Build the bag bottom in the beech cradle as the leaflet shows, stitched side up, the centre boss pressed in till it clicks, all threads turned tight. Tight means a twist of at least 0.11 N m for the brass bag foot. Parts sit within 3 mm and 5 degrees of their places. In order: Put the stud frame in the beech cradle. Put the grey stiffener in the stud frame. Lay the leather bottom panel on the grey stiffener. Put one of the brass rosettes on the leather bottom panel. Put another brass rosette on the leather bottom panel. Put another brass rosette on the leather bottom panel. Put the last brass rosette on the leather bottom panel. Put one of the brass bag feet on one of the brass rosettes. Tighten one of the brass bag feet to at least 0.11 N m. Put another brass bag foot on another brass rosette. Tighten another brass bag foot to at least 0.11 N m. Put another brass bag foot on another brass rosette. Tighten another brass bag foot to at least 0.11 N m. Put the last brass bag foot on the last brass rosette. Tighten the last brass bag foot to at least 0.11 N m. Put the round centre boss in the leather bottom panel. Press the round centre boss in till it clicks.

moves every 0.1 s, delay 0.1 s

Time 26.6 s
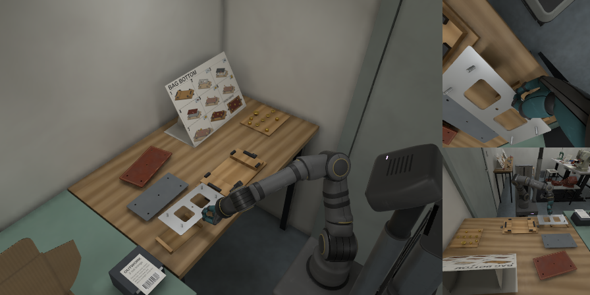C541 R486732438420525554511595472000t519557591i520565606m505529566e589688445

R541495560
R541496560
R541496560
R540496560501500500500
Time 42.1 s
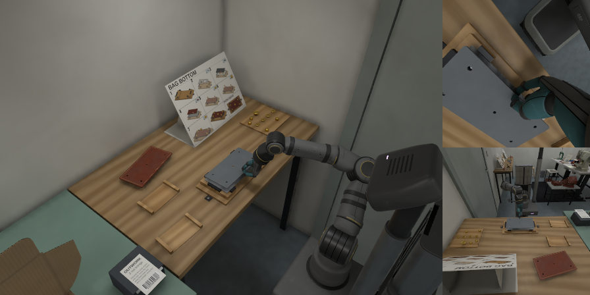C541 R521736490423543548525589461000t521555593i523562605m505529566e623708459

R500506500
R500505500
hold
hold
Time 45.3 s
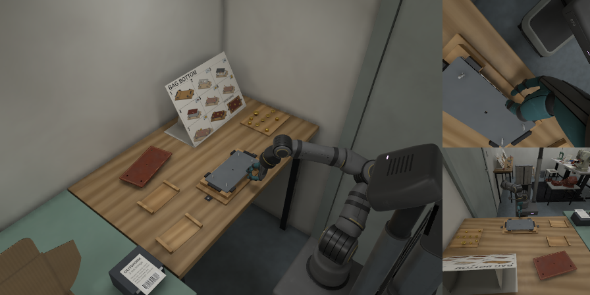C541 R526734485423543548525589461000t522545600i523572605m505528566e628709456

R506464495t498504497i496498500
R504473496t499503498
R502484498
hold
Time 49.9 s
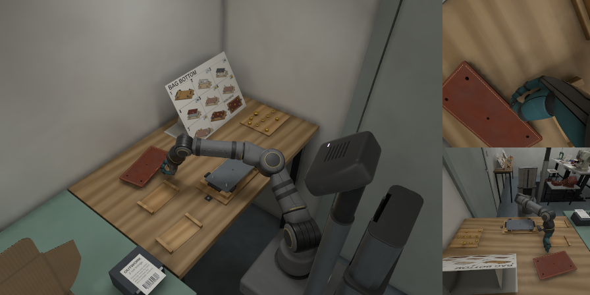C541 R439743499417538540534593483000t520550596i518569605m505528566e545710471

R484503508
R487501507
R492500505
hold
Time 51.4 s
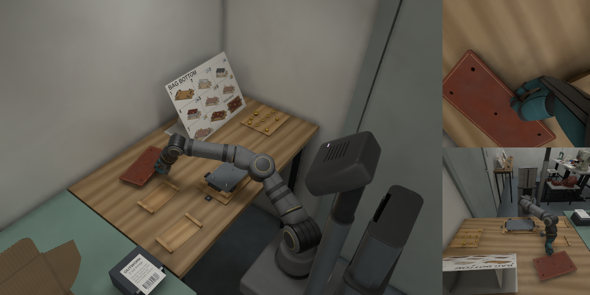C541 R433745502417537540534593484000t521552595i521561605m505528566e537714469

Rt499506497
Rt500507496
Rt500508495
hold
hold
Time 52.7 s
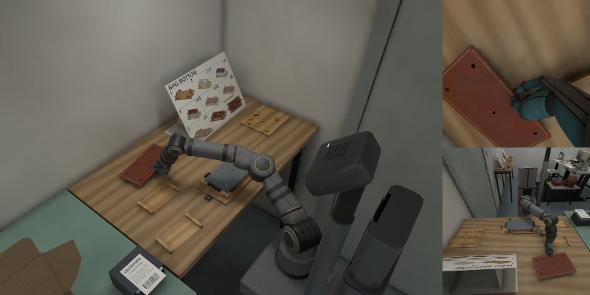C541 R433745502417537540534593484000t521553595i523561605m505529566e537714469

R501481500497500505500
R501474501496500507500
R502469501495500508500
R502468502495500508500
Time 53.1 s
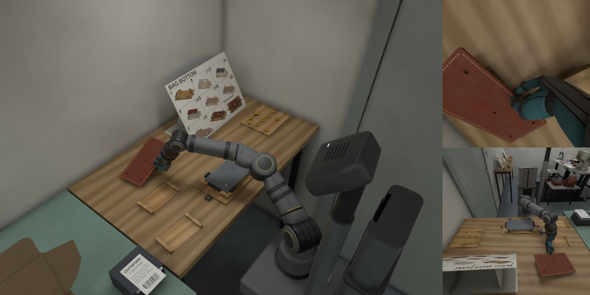C541 R433740502415535539530594481000t520553595i523561605m505529566e538713469

R502472501495500507500
R502479501496500506500
R501487501
hold
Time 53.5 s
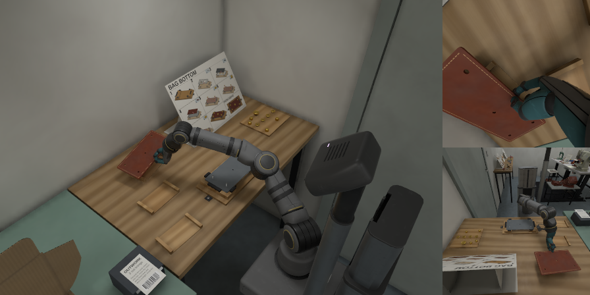C541 R433730503412530538522594475000t520553595i523561605m505529566e540711469

hold
hold
hold
R504499500499501500500
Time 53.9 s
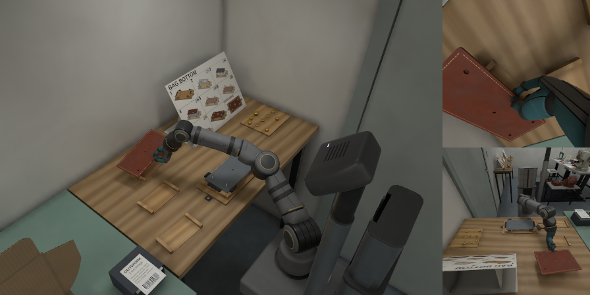C541 R433729503412529537521595475000t520553595i523561605m505529566e540711469

R508499500497501501500e508502507
R516498499494500502500
R524498498490500502500
R538497497488500502500
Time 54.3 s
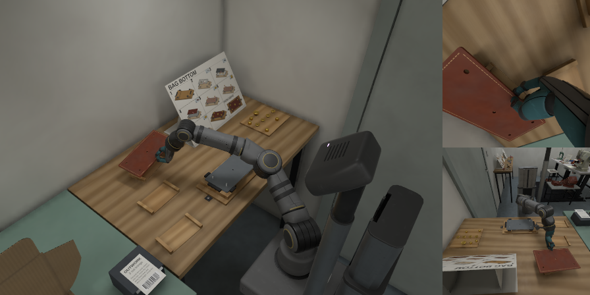C541 R436729502412530537520594471000t520553595i523561605m505529566e543711470

R550496495487501502500
R560496493489502502500
R564497491493502501500
R566497490496502499500e566495500
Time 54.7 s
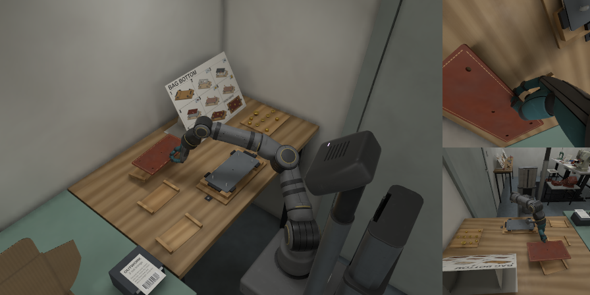C541 R452728501412532534517590459000t520553595i523561605m505529566e558710475

R566497490498503498500e564497495
R567498490498503498500
R567498490499503498500
R567498490499503498500
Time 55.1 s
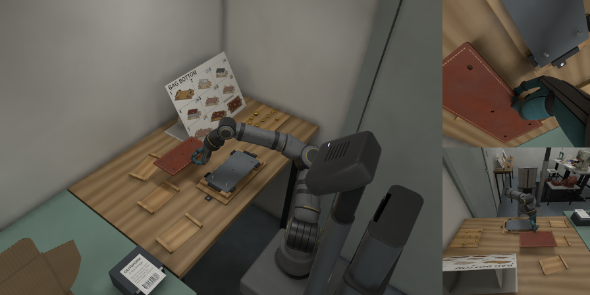C541 R474727498413534536516588456000t520553595i523561605m505529566e580708474

R566498490
R566499490499503498500
R565501490498503498500
R563505490
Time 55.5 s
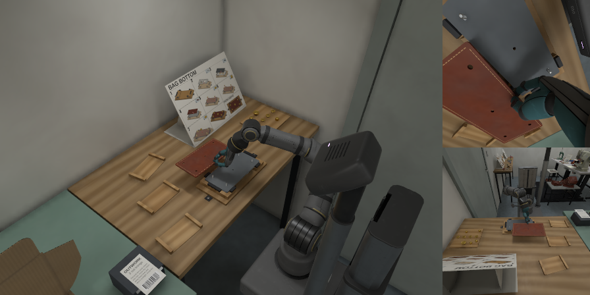C541 R496727494415536539516588455000t520553595i523561605m505529566e599711468

R560511491499502498500
R552515493499502498500
R542517494
R529515496499502499500
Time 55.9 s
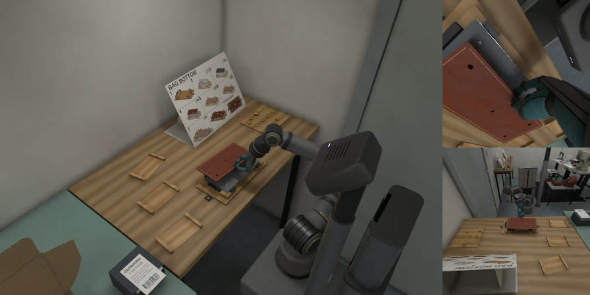C541 R513730492417537541516587453000t520553595i523561605m505529566e615718460

R519511498
R510506499
hold
hold
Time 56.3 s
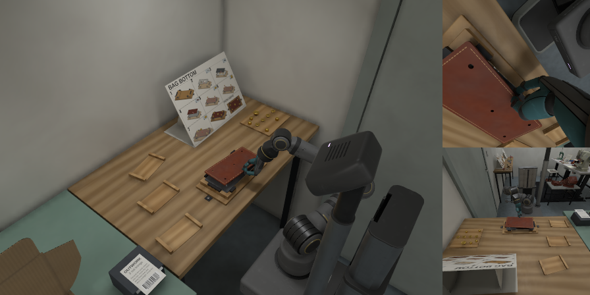C541 R522734491418538542516587452000t520553595i523561605m505529566e621723455

hold
hold
hold
R499500501
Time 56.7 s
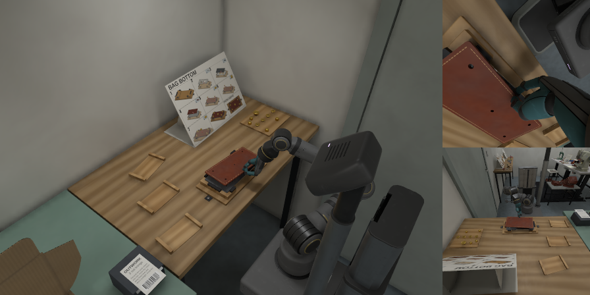C541 R522734491418538542516586452000t520553595i523561605m505529566e621723455

R498500501
hold
hold
hold
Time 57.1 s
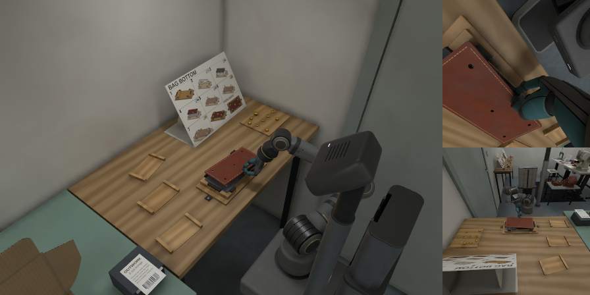C541 R521734491418538542516586452000t520553595i523561605m505529566e621723455

R500500500500499500500
R500501500500498499500
R500501500500497499500
R499501501501496499500
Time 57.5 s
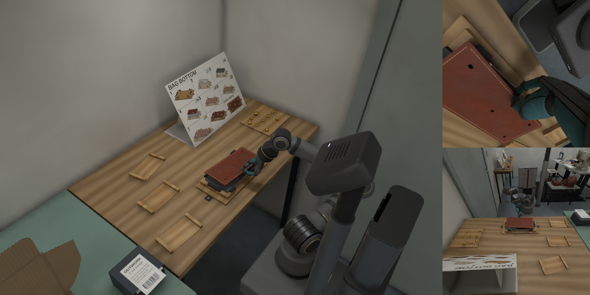C541 R522734491417539541517586452000t520553595i523561605m505529566e621723455

R499501501501495500500
R499501501501494500500
R500501500501494499500
R500502500501495499500
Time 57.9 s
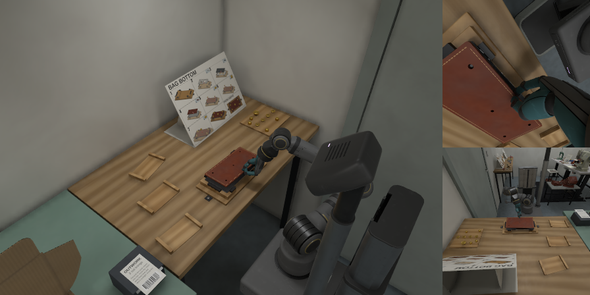C541 R521735491416539537520587454000t520553595i523561605m505529566e621724456

R499504500501496499500
R499505501
R499506501
R500505501
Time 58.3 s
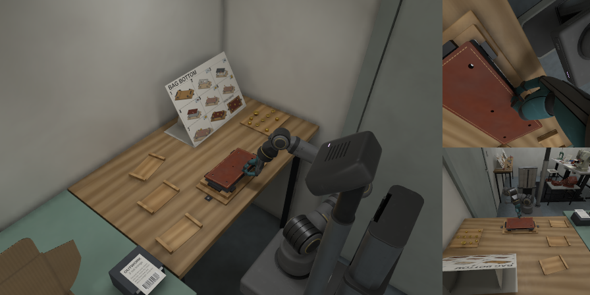C541 R521736491414539533523587456000t520553595i523561605m505529566e620725457

R500504500
hold
hold
hold
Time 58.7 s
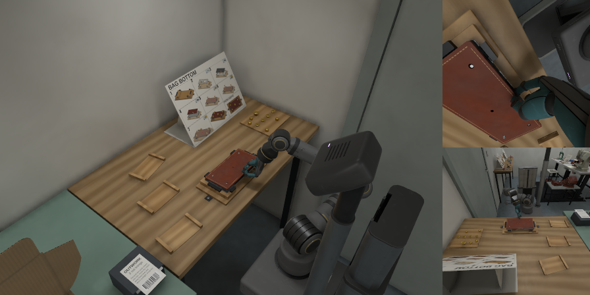C541 R521737491414539533523587456000t520553595i523561605m505529566e621726457

Rt503498502i501506500
Rt504496502i501508500
Rt505495503i501509500
Ri501509500
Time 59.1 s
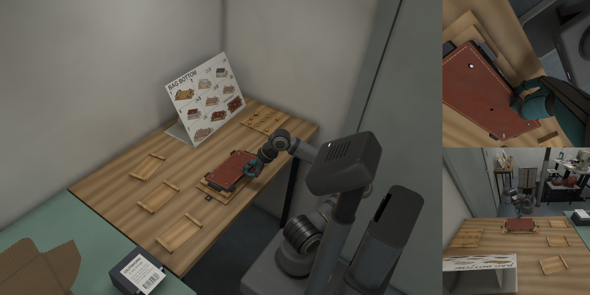C541 R521737490414539533523587456000t522550597i524564605m505529566e621725457

Rt501500500i501510500
Rt498502499i502510500
Rt497503498
Ri503510500
hold
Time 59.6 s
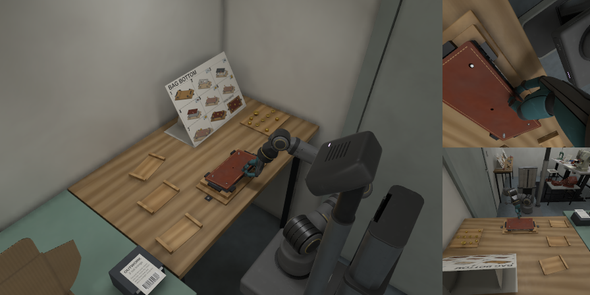C541 R521737491414539533523587456000t522551596i524565605m505528566e621725457

hold
R502501499i503510500
R504501497
R508501494
R510501492i502509500
R511501491i501509500
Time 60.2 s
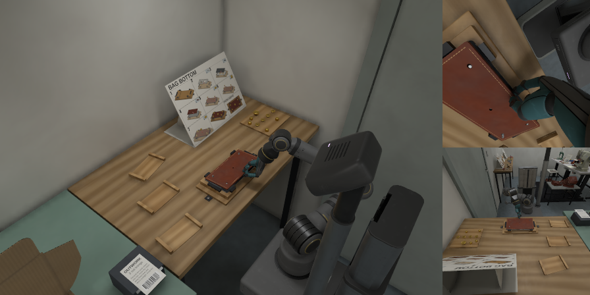C541 R522737490414539533523587456000t522551596i525565606m505528566e621726456

R511499491i500509500
R511491492
R510481493t499500500i496500500
R509469494t498500500i495496500
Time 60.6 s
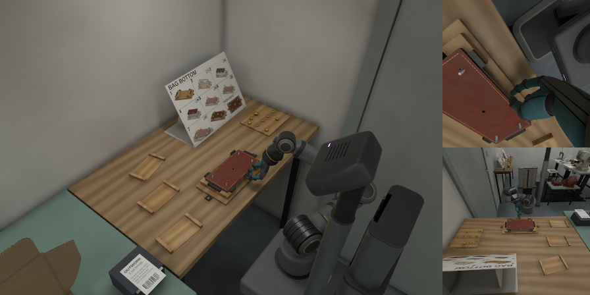C541 R526736487414539533523587456000t522551596i525574606m505528566e624728453

R508462494i495495500
R506464495i496497500
R504473496
R501484498
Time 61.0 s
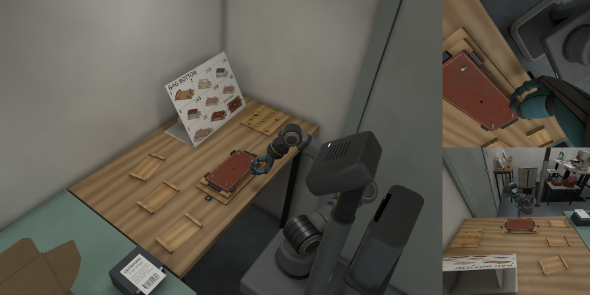C541 R529726485414539533523587456000t520551596i519569606m505528566e623724453

hold
hold
hold
hold
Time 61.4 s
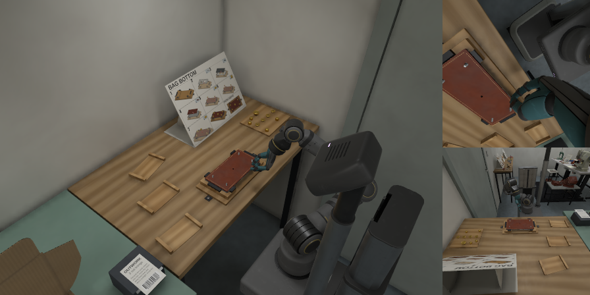C541 R530722484414539533523587456000t520551596i518569606m505528566e622722453

B500497500
B501489500
B503478500
B505466500
B506455500
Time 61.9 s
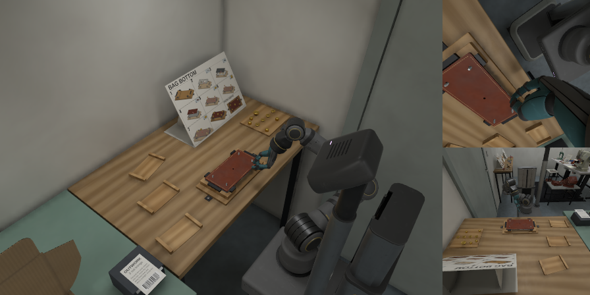C541 R532721487414539533523587456000t520551596i518569606m505528566e625722457

B507446500
B507439500
B508435500
B508433500
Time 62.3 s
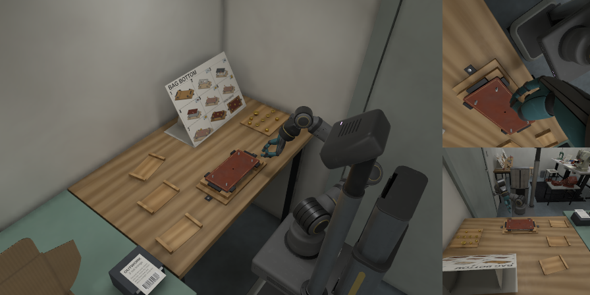C541 R541722503414539533523587456000t520551596i518569606m505528566e636722475

B508434500
B508436500
B507441500
B506449500
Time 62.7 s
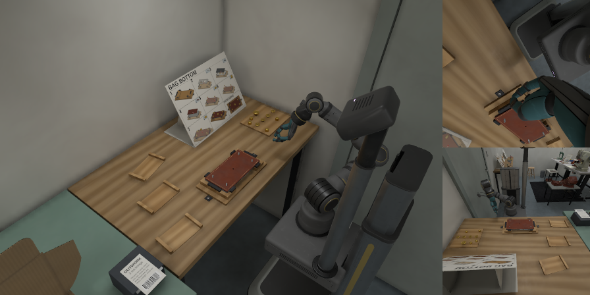C541 R557722530414539533523587456000t520551596i518569606m505528566e650722499

B505458500
B504469500
B503480500
hold
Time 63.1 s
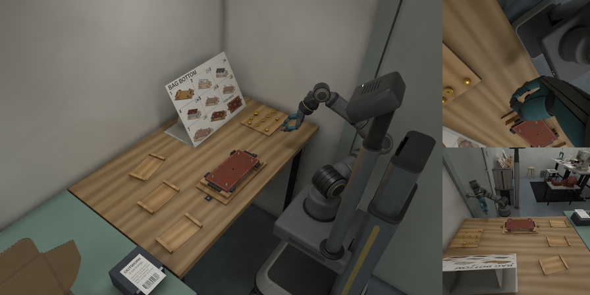C541 R567722547414539533523587456000t520551596i518569606m505528566e659722515

hold
hold
hold
hold
